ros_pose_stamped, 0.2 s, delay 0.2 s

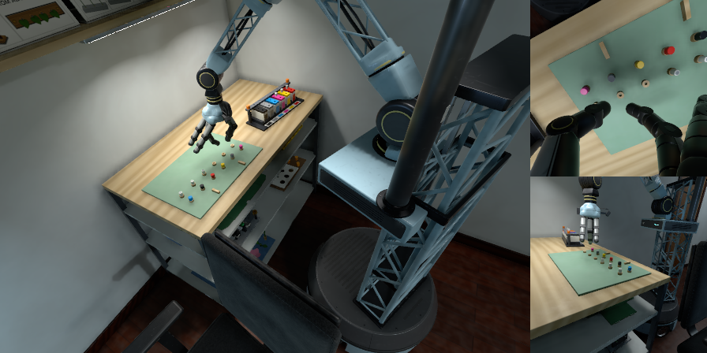R 657 306 916, 0 6 -100, 11 99 6, 25, tips 0 -25 176, 30 124 157, 0 23 178, -30 125 157. Base. Camera -237 684 1606, 60 -38 -70, -61 -79 -9
pose: {position: {x: 0.6573, y: 0.3059, z: 0.9159}, orientation: {x: 0.056, y: 0.998, z: 0.030, w: 0.000}}
gripper: {position: 0.0247}
thumb: {thumb_x: 0.0000, thumb_y: -0.0254, thumb_z: 0.1759}
index: {index_x: 0.0303, index_y: 0.1244, index_z: 0.1573}
middle: {middle_x: 0.0000, middle_y: 0.0226, middle_z: 0.1784}
ring: {ring_x: -0.0303, ring_y: 0.1246, ring_z: 0.1569}
base: {forward: 0.0000, left: 0.0000, turn_left: 0.000}

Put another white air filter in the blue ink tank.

pose: {position: {x: 0.6264, y: 0.3986, z: 0.9060}, orientation: {x: 0.055, y: 0.998, z: 0.031, w: 0.001}}
thumb: {thumb_x: 0.0000, thumb_y: -0.0250, thumb_z: 0.1758}
index: {index_x: 0.0303, index_y: 0.1250, index_z: 0.1570}
ring: {ring_x: -0.0303, ring_y: 0.1243, ring_z: 0.1573}
